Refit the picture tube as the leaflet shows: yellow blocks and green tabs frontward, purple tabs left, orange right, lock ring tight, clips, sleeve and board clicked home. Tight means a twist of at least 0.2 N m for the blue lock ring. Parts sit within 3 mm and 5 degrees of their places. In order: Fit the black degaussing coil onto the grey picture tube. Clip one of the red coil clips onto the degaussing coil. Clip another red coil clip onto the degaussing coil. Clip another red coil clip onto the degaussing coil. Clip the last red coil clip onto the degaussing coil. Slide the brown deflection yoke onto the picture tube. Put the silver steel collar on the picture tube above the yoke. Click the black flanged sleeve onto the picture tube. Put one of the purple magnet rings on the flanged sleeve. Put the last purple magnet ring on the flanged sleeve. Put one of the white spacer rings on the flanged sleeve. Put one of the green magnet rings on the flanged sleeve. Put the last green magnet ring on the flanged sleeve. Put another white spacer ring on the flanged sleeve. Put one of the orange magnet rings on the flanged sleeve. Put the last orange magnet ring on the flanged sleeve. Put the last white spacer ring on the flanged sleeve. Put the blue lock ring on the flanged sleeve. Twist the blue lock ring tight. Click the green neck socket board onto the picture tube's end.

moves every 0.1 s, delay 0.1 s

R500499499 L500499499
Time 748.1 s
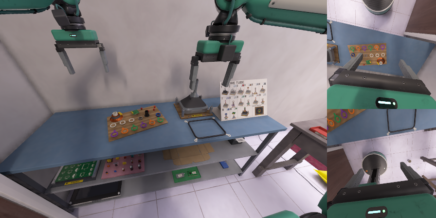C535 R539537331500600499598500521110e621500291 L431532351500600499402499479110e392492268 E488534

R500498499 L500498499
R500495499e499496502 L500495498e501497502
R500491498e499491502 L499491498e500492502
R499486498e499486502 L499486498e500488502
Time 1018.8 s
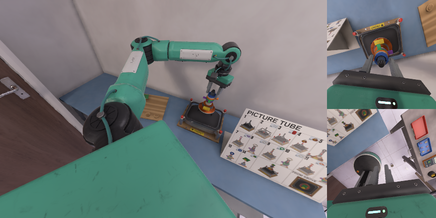C547 R624578216500600500566500425018e620532123 L568599365499600500433499574047e477546381 E559547

L499499499500445500500e501498500
L499499499501445500500
L499499499501446500500
L499499499500445499500e500499500
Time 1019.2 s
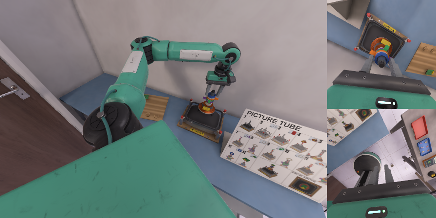C547 R624579216500600500566500425018e620532123 L568599365499600500400499505047e477546381 E559547

L499499500500445499500
L499499500500445500500
L499499499500445500500e503496499
L499499499500445500500
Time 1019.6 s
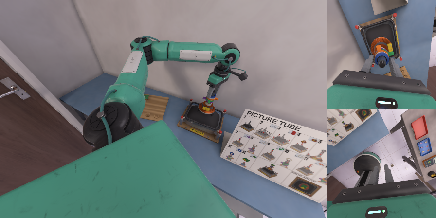C547 R624579216500600500566500425018e620533123 L568599365499600500426500432047e476546381 E559547

L499498499500446500500
L499499499500444500500
L499499500500446500500e501498500
L499499500500446500500
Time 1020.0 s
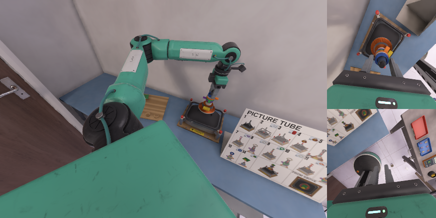C547 R624578216500600500566500425018e620532123 L568599365499600500497500400047e476545381 E559547

L499499499500446499500
L499500499500445500500e503496499
L499499499500446500500
L500498499501445500500
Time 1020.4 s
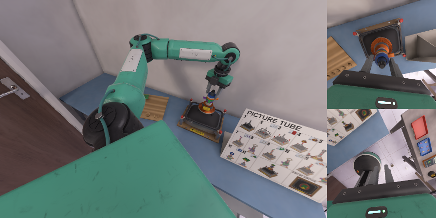C547 R624579216500600500566500425018e620532123 L568599365500600500569500427047e476544381 E559547

L499499500500445500500
L499500500500445500500
L499500500500445500500e501497500
L499499499500445500500
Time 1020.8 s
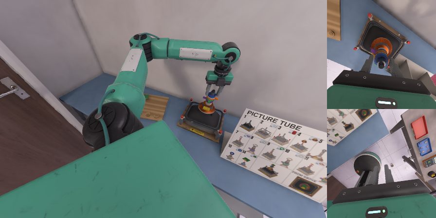C547 R624578216500600500566500425018e620532123 L568599365500600501600500498047e476543381 E559547

L499498499500446500500
L499499499500454500500e503496499
L499499499500464500500
L499499499500480500500
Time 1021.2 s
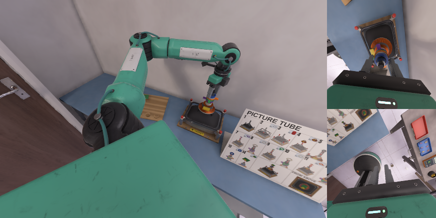C547 R624579216500600500566500425018e620532123 L568599365500600501577500564047e476542381 E559547

hold
L499499500500499500500
L500499500500500500460
L500499499500500500460
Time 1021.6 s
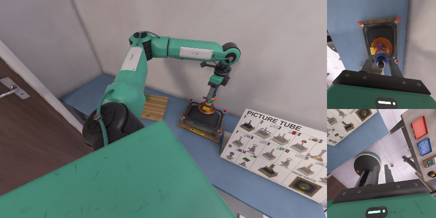C547 R624579216500600500566500425018e620532123 L568599365499600501569500573044e476541380 E559547

L500499500500500500490
L500499500500501500490
L500499500500501499490
hold
hold
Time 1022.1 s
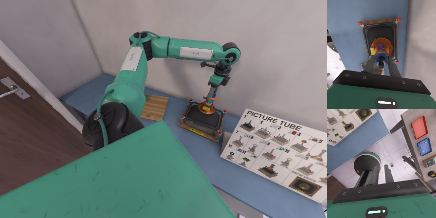C547 R624579216500600500566500425018e620532123 L568599365499600500569500572040e476542381 E559547

L500499500500500500500
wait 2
L500499500500513500500
L500499500500528500500
L500499500500541500500
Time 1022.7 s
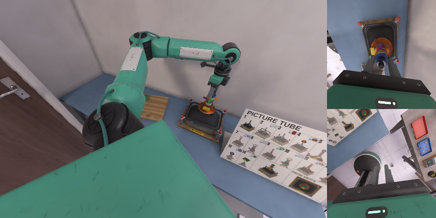C547 R624579216500600500566500425018e620532123 L568599365499600500577500564040e476542381 E559547

L500499500500550500500
L500499500500554500500e502500500
L500499499500556500500
L499499499500555500500
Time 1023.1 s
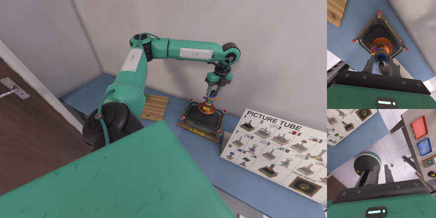C547 R624579216500600500566500425018e620532123 L568599365500600500600500497040e476543381 E559547

L499499499500554500500
L499499500500554500500e502501500
L499499500500555500500
L499499500501555500500
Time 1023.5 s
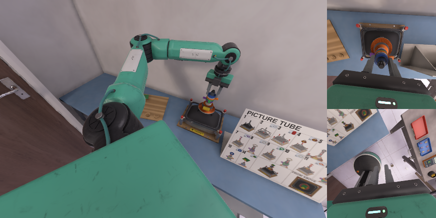C547 R624579216500600500566500425018e619532123 L568599365500600500568500427040e476544381 E559547

L498499500501555500500
L498499500500554500500e502500500
L498499500501554500500
L498499500501554500500
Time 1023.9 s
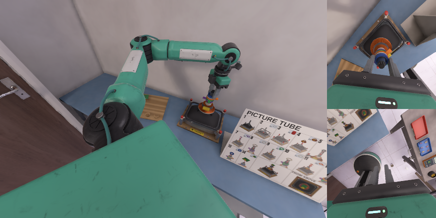C547 R624579216500600500566500425018e619533123 L568599364500600500506500400040e476545381 E559547

L498499501500555500500
L498499501500555500500e501500500
L498499501501555499500
L499499501501554499500
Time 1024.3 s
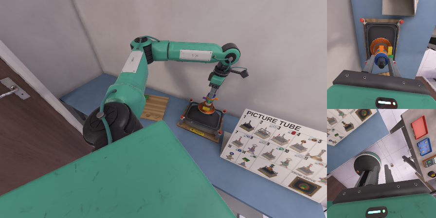C547 R624579216500600500566500425018e619533123 L568599364499600500426499433040e476546381 E559547

L499499502500554500500
L499499502500555500500e502500500
L499499502501555499500
L499499502501555499500
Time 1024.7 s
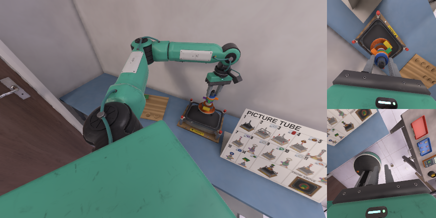C547 R624579216500600500566500425018e620533123 L568599364499600499400499495040e477547381 E559547

L499499502500555499500
L499499502500554499500e501501500
L500499502500553499500
L500499501500546499500
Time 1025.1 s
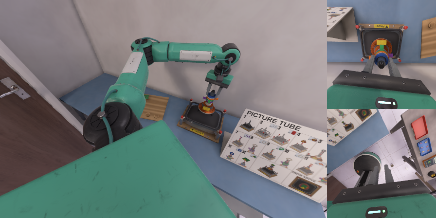C547 R624579216500600500566500425018e620533123 L568599364499600500427499568040e477548381 E559547

L500499501500536499510
L500499501500521499508
hold
hold
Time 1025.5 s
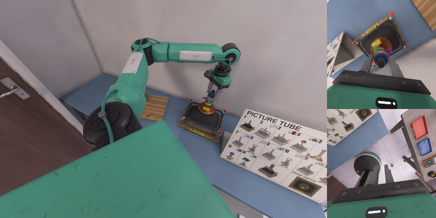C547 R624579216500600500566500425018e620533123 L568599365499600500470499595048e477548381 E559547

hold
hold
hold
L499499500500487500500e503495499
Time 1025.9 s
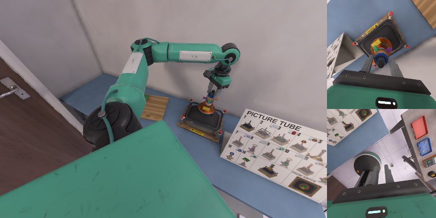C547 R624579216500600500566500425018e620533123 L568599365500600500471500596048e476548381 E559547

L499499499500472500500
L500499499500458500500
L499499499500451500500
L499499500500446500500
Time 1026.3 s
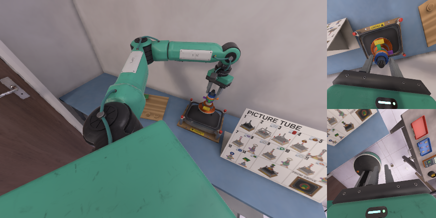C547 R624578216500600500566500425018e620532123 L568599365499600500433500574048e476547381 E559547

L499499500500445500500e501498500
L499499500500445500500
L499499499500445500500
L499500499500446500500e501499500
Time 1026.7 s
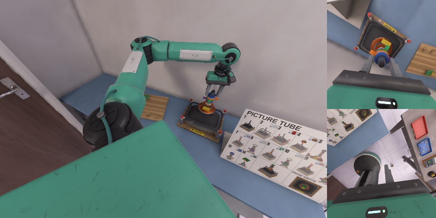C547 R624579216500600500566500425018e620532123 L568599365499600500400499504048e476546381 E559547

L499499499500446500500
L499499499500445500500
L499499499500446500500e503496499
L499499500500446500500
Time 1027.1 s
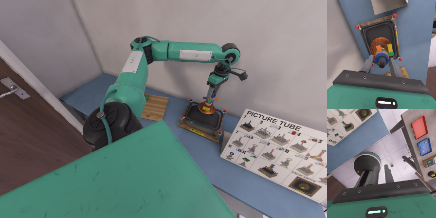C547 R624579216500600500566500425018e620532123 L568599365499600500434499425048e476546381 E559547

L499498500501445500500
L499499499500445500500
L499500499500446499500
L499499500500445500500e501497500
